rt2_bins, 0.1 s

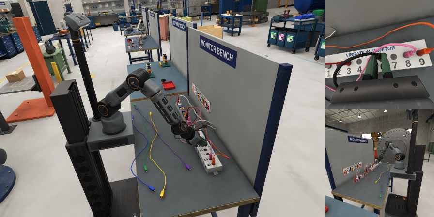R 571 -272 94, 72 0 -70, 0 -100 0, 13. Base. Camera 234 -1137 853, 12 86 -49, 98 -18 -8

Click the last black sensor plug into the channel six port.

0 127 128 125 128 127 128 255 128 128 128
